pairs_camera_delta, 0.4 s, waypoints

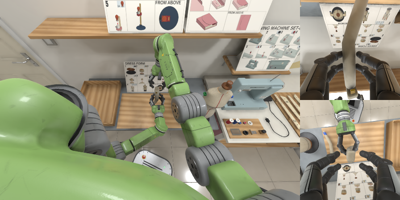R 52 -98 686, -4 61 79, -100 -9 2, 47, tips 18 -32 146, 18 32 146, -18 32 147, -18 -32 147. L 51 -26 824, -6 -83 55, -100 4 -6, 24, tips 18 22 146, 18 -18 146, -18 -22 146, -18 20 146. Base. Camera 1663, 0 -52 -85

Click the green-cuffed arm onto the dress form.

R: position x=-3 y=-2 z=+15 rotation rx=-5.6 ry=+2.4 rz=+2.5 grip=-1 thumb thumb_x=+0 thumb_y=-1 thumb_z=+0 index index_x=+0 index_y=+0 index_z=+0 ring ring_x=+0 ring_y=-1 ring_z=+0 | L: position x=-1 y=+1 z=-4 rotation rx=+1.9 ry=+1.4 rz=-0.7 grip=-15 thumb thumb_x=+0 thumb_y=-26 thumb_z=-12 index index_x=+0 index_y=+38 index_z=-21 middle middle_x=+0 middle_y=+38 middle_z=-20 ring ring_x=+0 ring_y=-38 ring_z=-20 | base forward=+0 left=+0 turn_left=+0.0
